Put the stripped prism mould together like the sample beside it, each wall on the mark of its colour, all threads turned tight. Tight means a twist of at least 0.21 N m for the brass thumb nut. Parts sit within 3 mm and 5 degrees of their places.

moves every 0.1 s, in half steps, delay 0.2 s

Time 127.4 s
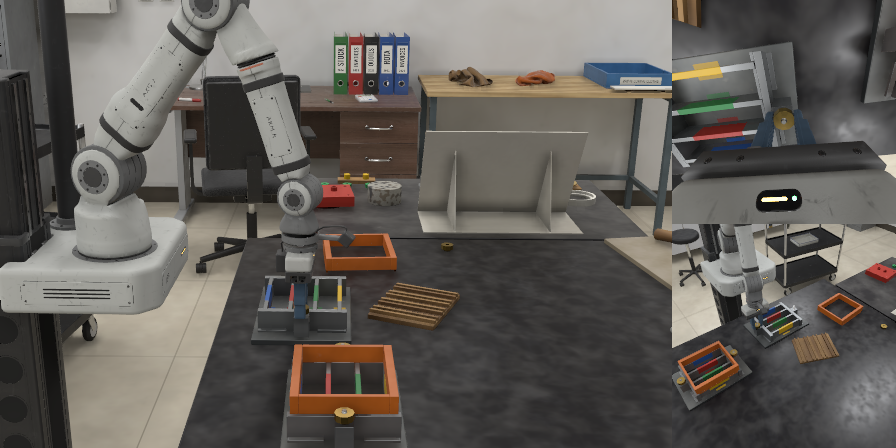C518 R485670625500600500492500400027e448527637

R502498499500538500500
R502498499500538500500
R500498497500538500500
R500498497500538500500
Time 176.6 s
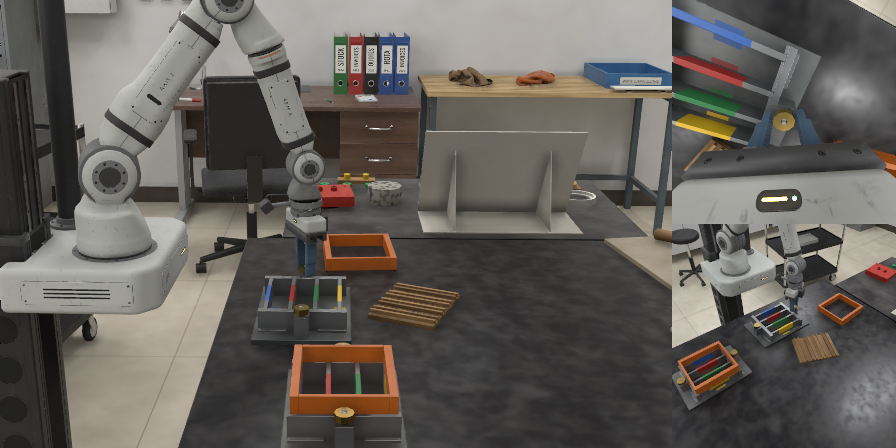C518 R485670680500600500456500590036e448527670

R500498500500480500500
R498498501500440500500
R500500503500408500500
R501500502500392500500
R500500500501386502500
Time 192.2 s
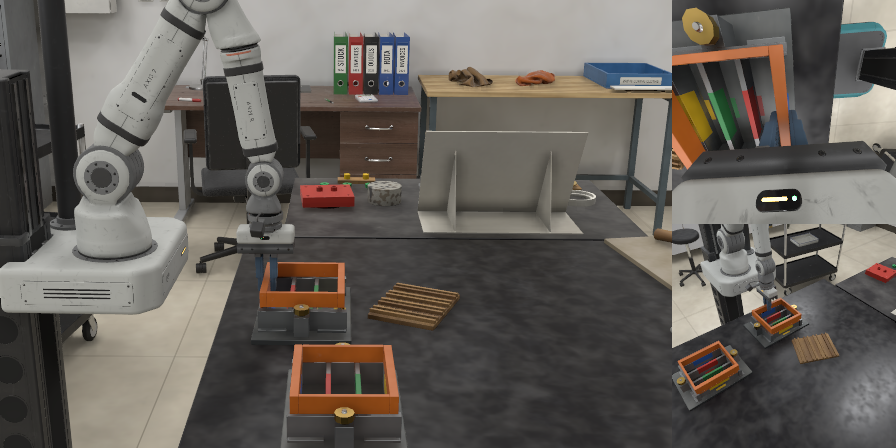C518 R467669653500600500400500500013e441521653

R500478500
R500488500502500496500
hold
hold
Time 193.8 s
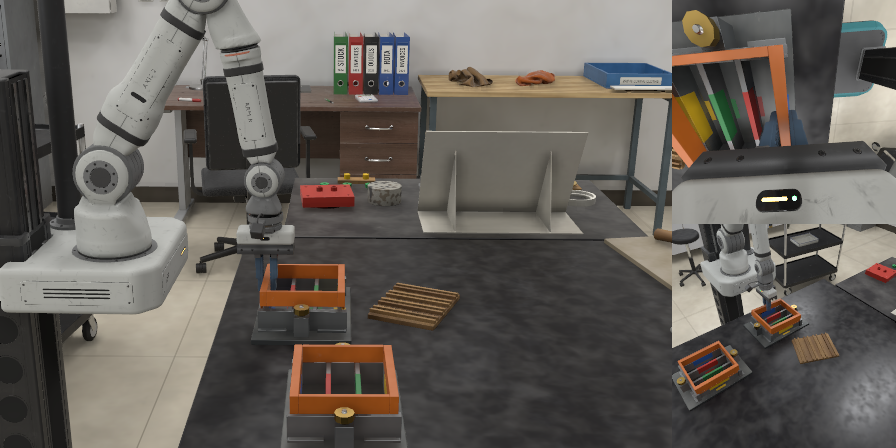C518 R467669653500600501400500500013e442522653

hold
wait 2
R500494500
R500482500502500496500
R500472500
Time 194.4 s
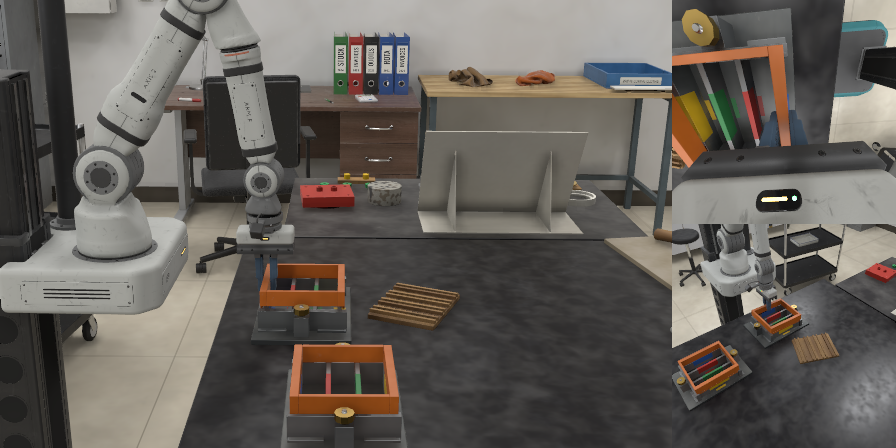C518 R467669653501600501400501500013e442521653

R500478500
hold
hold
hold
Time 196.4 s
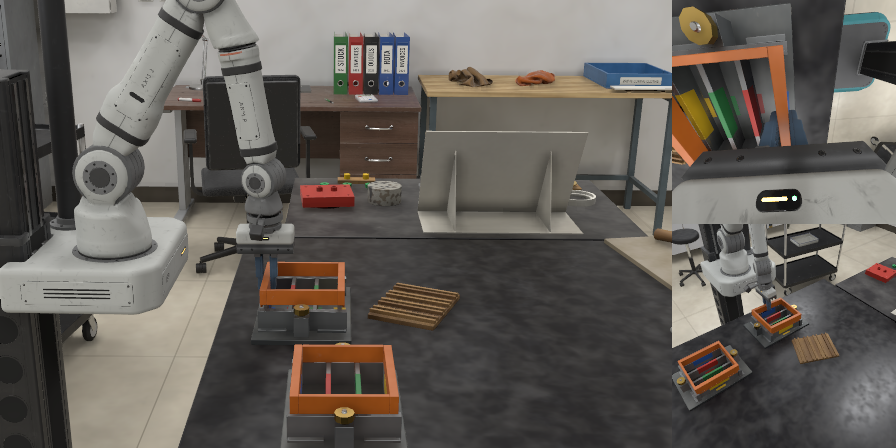C518 R467669653500600506400500500013e441521651

R502478499
R502482499
hold
hold
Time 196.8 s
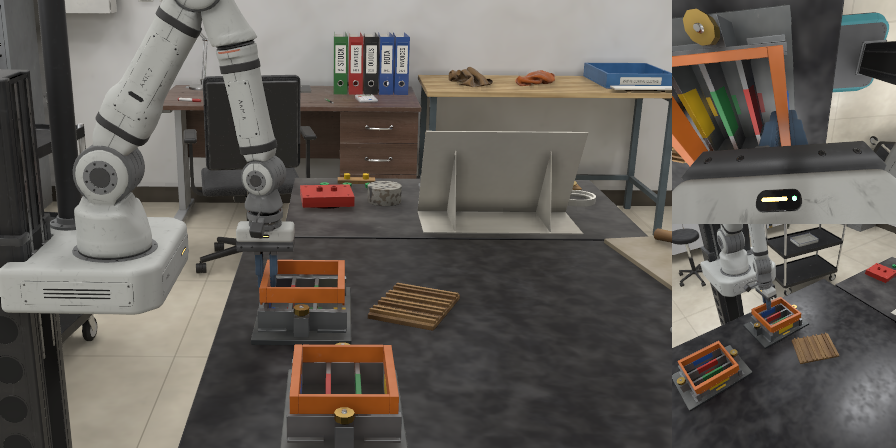C518 R467667653500600506400500500013e439520651

hold
hold
R498496501502500496500
R498496501506500495500
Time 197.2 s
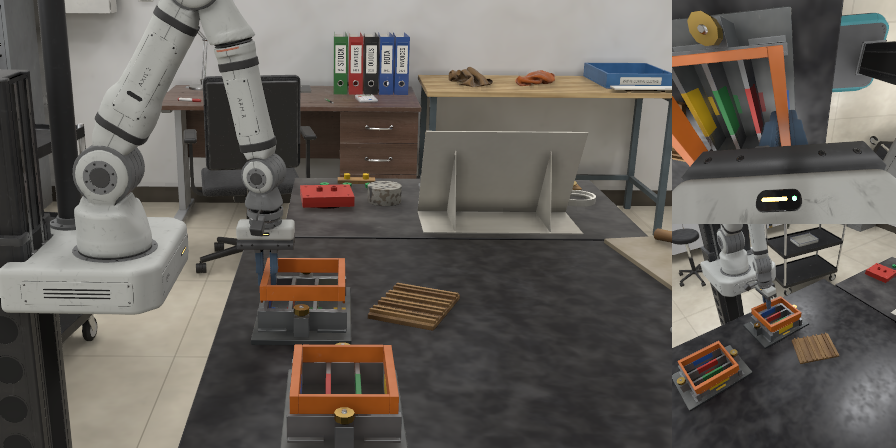C518 R467666653500600506400500500013e438520651

R500498500508500497500
R500502500
R501504502
R501504502
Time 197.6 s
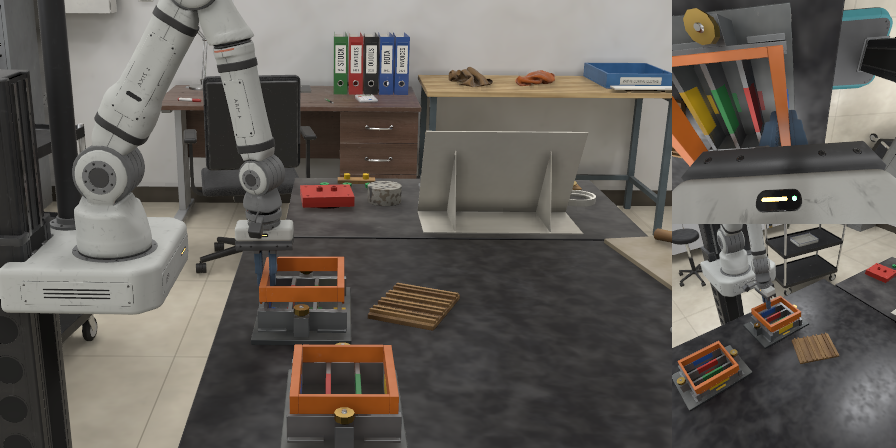C518 R466667653501600509400501500013e438520650

R502506499
R502506499
R500494500
hold
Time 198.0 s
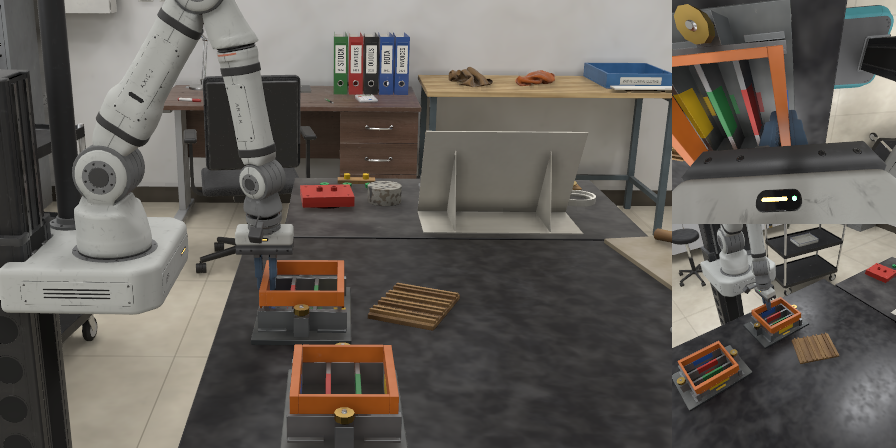C518 R466669654501600510400501500013e441521650

R502492499
hold
hold
hold
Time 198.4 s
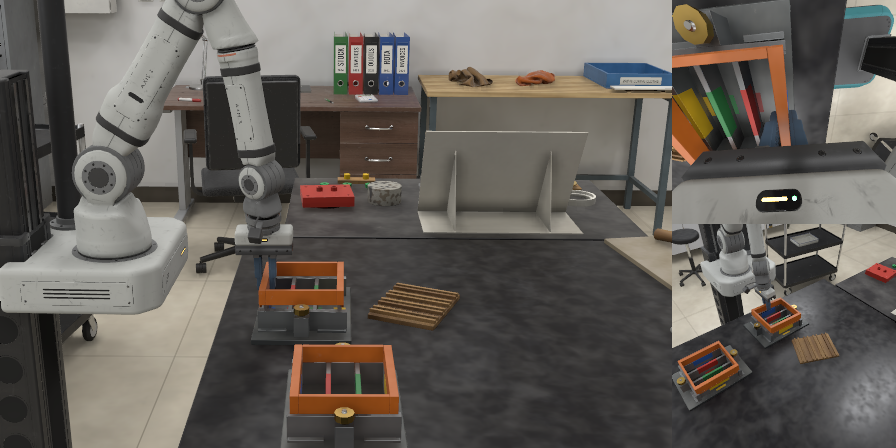C518 R466669654501600510400501500013e441521650

R503484500
R503478500
R502482499
R500490500
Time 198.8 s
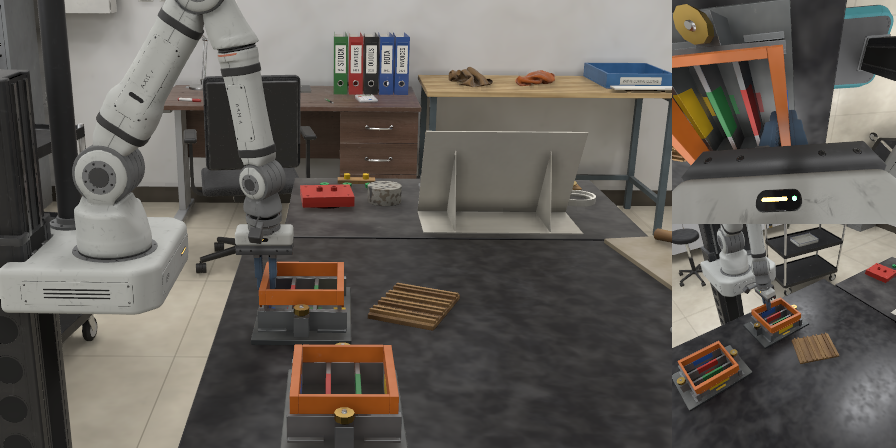C518 R467668654501600510400501500013e439520650

hold
hold
hold
hold
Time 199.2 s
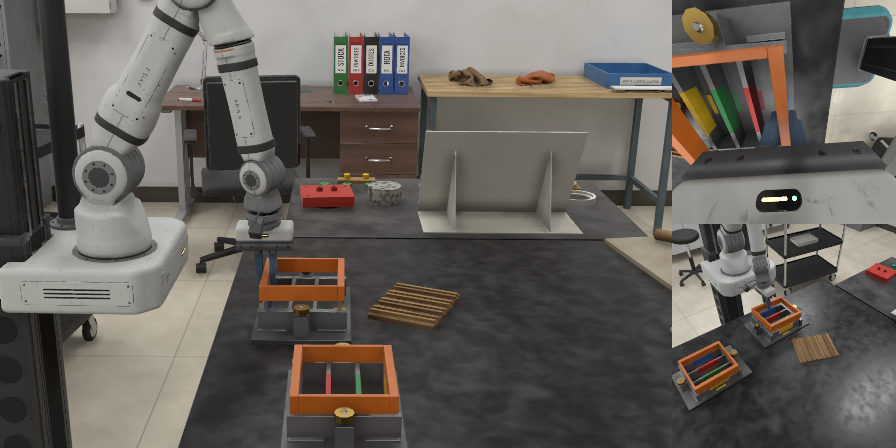C518 R466667654501600510400501500013e438520650

R503494500
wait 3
R500498500
R500502500
R500504500500500500500
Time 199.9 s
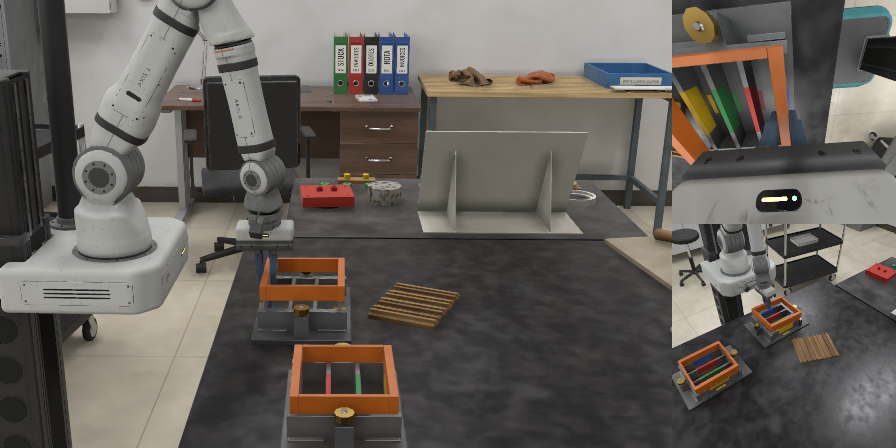C518 R467667654501600510400501500013e438520650

R501504502
hold
R502496503
R501496502502502496500
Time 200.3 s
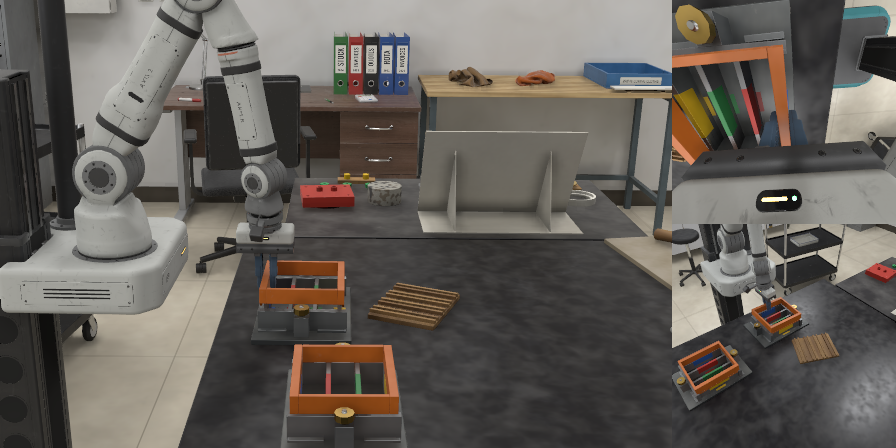C518 R466668654500600510400500500013e441521650

R501498502505502496500
R500498500505500496500
R502498499503500498500
R502498499503500498500
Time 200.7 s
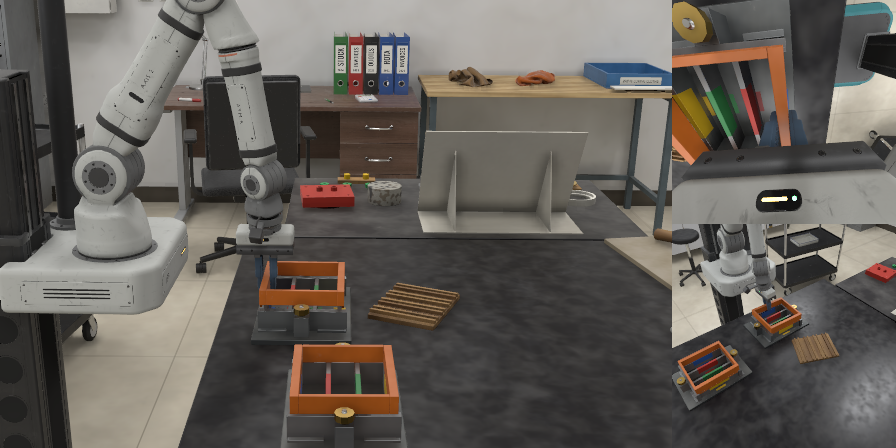C518 R466669654500599511400500501013e441521649

hold
hold
hold
R500498500499500498500
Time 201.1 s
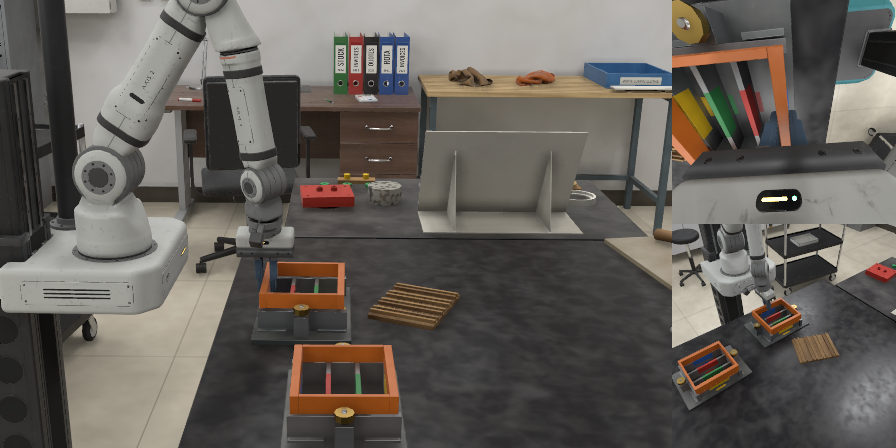C518 R467670654500599514400500501013e442522648

R500502500
R500500500500500500500
hold
hold
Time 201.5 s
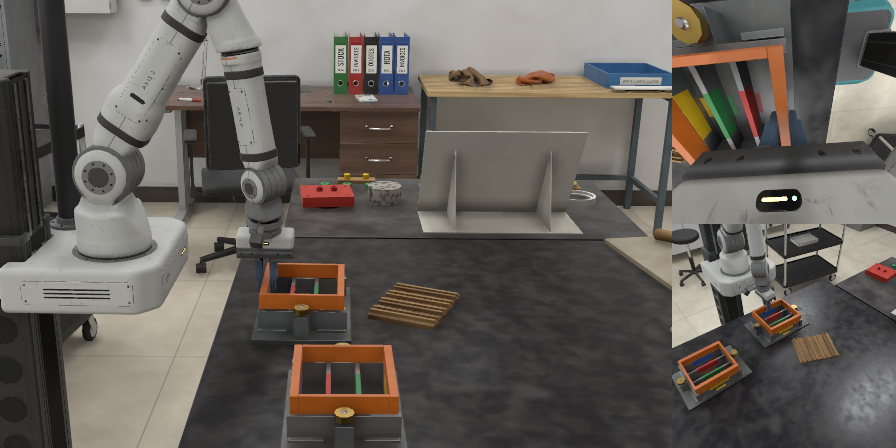C518 R467670654500599513400500501013e443522648

R500498500
hold
R500500500501500502516
hold
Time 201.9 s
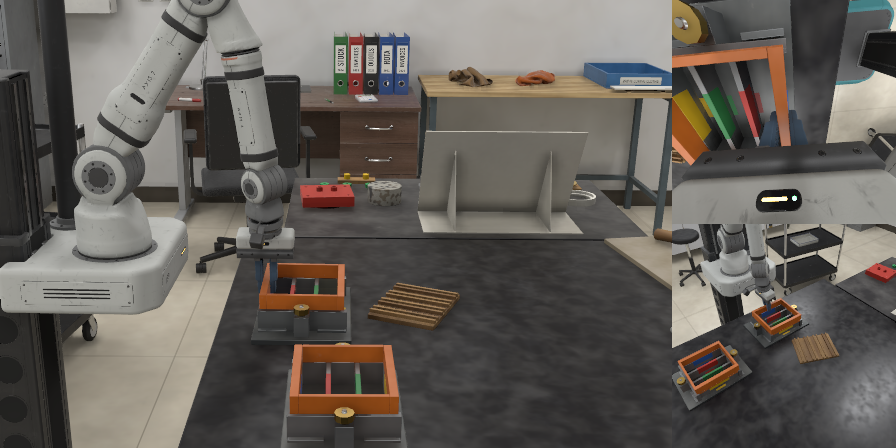C518 R467670654500599513400500501013e443523648

hold
R500502500
hold
hold
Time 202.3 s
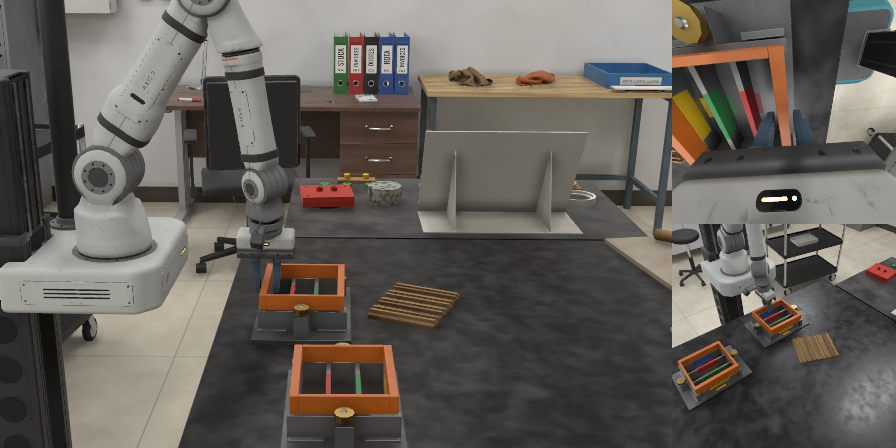C518 R467670654499599514400499501029e443523648

hold
R502476499494500499540
R504450499489500499540
R507424499486500498540
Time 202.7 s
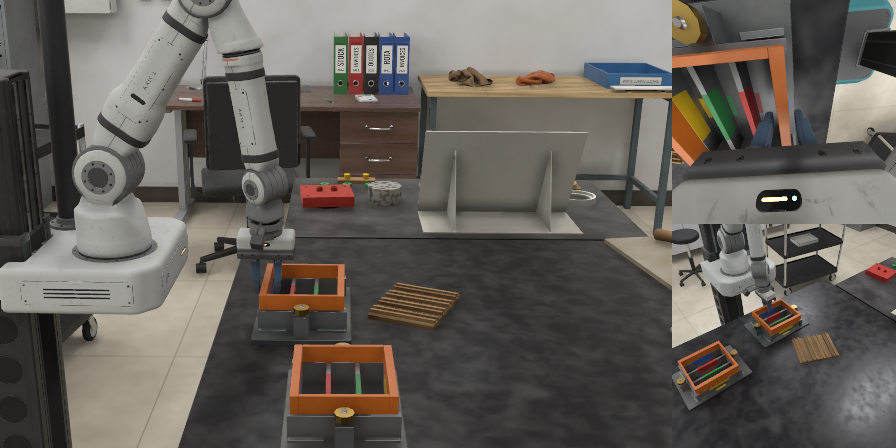C518 R467669654499599512400499501029e441522649

R508410497484500499540
R509410495487500500540
R508418497493500501540
R506436498497500500540
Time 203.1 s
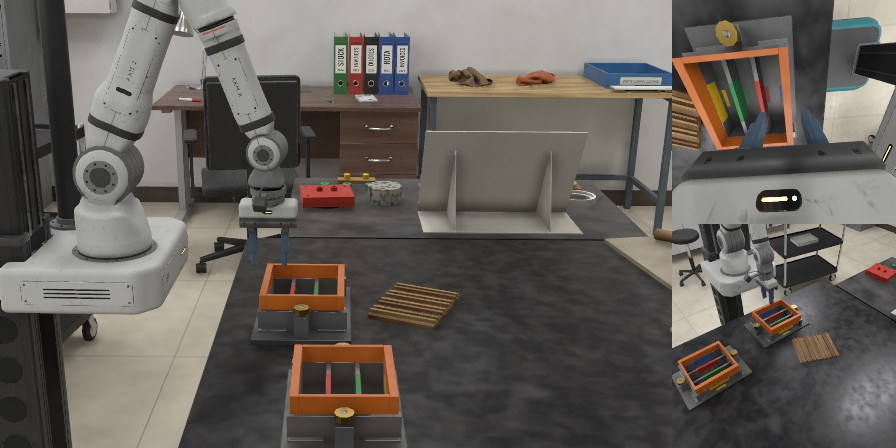C518 R468651653500600502400500501057e421512653

R504456499498500501540
R503478500500500500535
R501494502500500500500
hold
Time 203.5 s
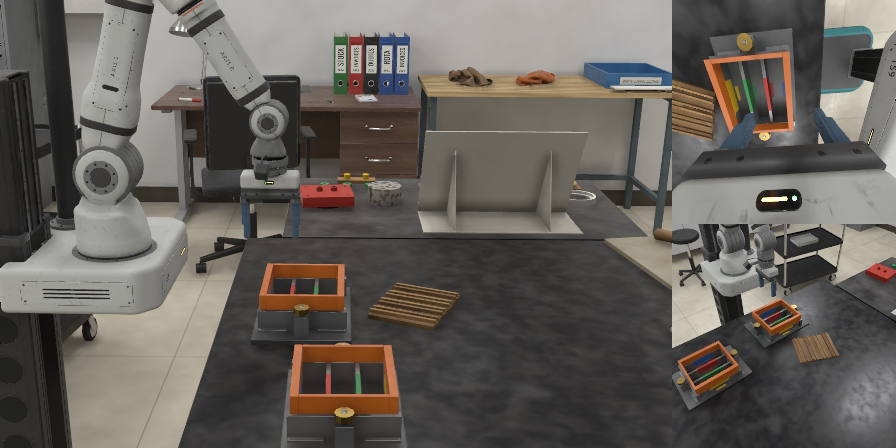C518 R469641653500600500400500501089e412510653

R500500500
hold
hold
hold
R500502500
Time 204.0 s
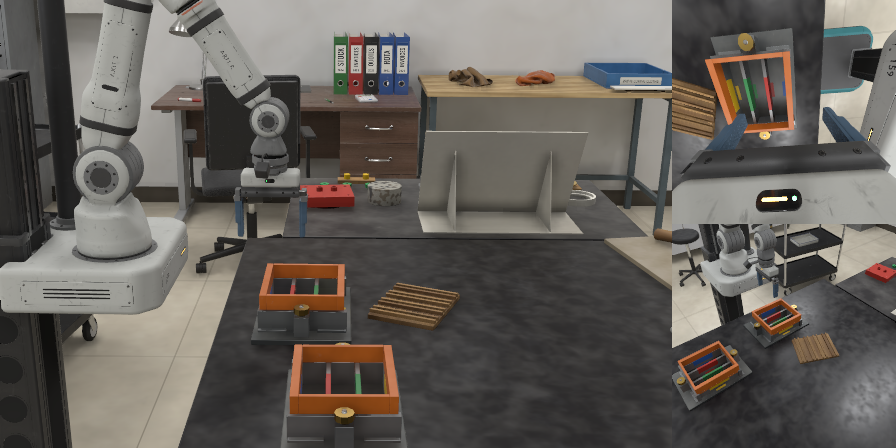C518 R469641653500600500400500501110e411510653

hold
hold
hold
hold
hold
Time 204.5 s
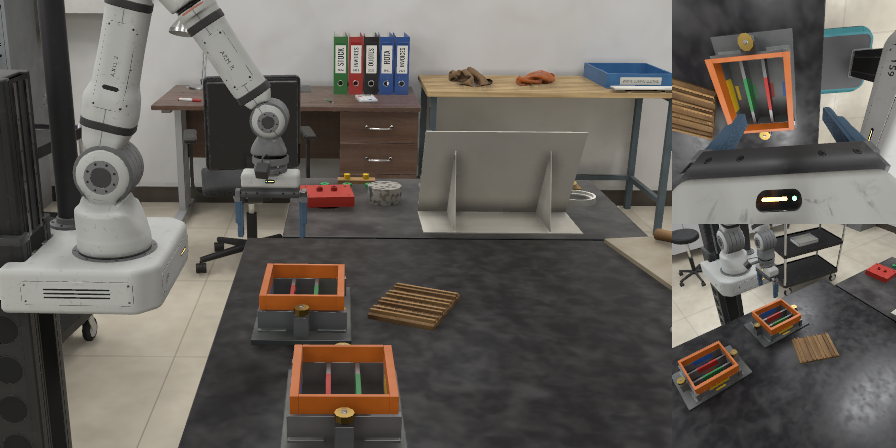C518 R469641653500600500400500501110e411510653

hold
hold
hold
hold
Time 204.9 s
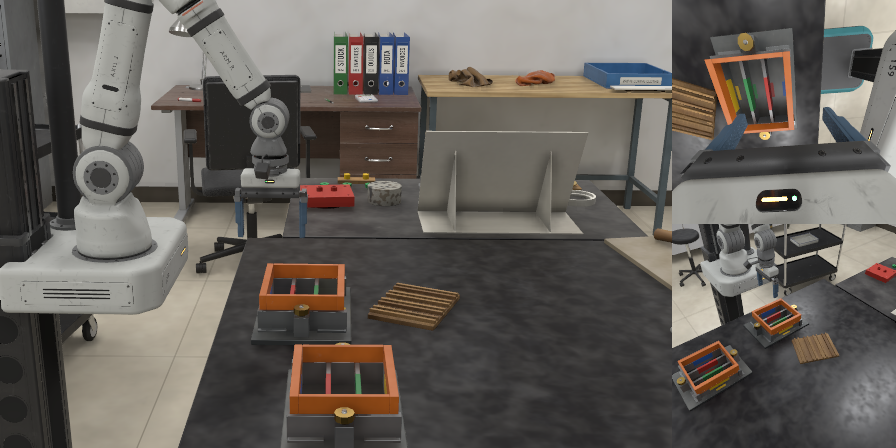C518 R469641653500600500400500501110e411510653

hold
